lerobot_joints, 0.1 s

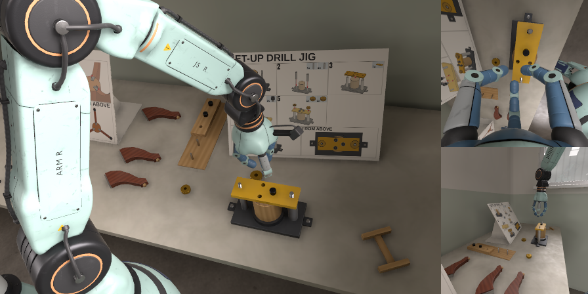R joints 33 13 124 7 31 166, 328 -223 192, 6 -6 -100, -91 41 -8, 26, tips 0 -21 146, 18 11 147, -18 10 147. Torso joints 268. Base. Camera -183 -424 904, 57 33 -75, 31 -93 -17
{"j1.pos": 32.8, "j2.pos": 13.3, "j3.pos": 123.8, "j4.pos": 7.3, "j5.pos": 31.3, "j6.pos": 165.9, "grip.pos": 18, "thumb_x.pos": 0.0, "thumb_y.pos": -21.1, "thumb_z.pos": 146.4, "index_x.pos": 18.3, "index_y.pos": 10.6, "index_z.pos": 146.7, "middle_x.pos": -18.3, "middle_y.pos": 10.3, "middle_z.pos": 146.7, "t1.pos": 268.0, "forward.pos": 0.0, "left.pos": 0.0, "turn_left.pos": 0.0}

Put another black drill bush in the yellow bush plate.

{"j1.pos": 26.5, "j2.pos": 8.9, "j3.pos": 127.4, "j4.pos": 8.9, "j5.pos": 24.4, "j6.pos": 162.3, "grip.pos": 19, "thumb_x.pos": 0.0, "thumb_y.pos": -20.8, "thumb_z.pos": 146.5, "index_x.pos": 18.8, "index_y.pos": 10.9, "index_z.pos": 146.7, "middle_x.pos": -18.5, "middle_y.pos": 10.3, "middle_z.pos": 146.7, "t1.pos": 267.9, "forward.pos": -0.1, "left.pos": -0.1, "turn_left.pos": 0.0}
